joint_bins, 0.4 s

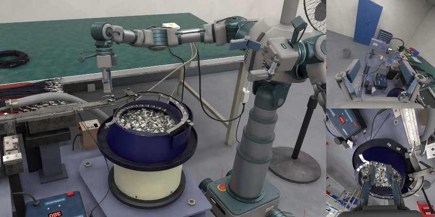R joints 77 35 -51 67 -103 103 56, 617 -264 193, 1 24 -97, -50 -84 -21, 28. L joints 54 53 -1 131 -130 77 49, 509 313 523, 98 -20 -7, -17 -93 32, 96. Torso joints 323. Base. Camera 1035 860 815, -44 -74 -51, -87 48 6

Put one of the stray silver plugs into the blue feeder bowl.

123 118 117 123 97 126 173 74 128 128 128 128 128 128 128 255 128 128 128 128
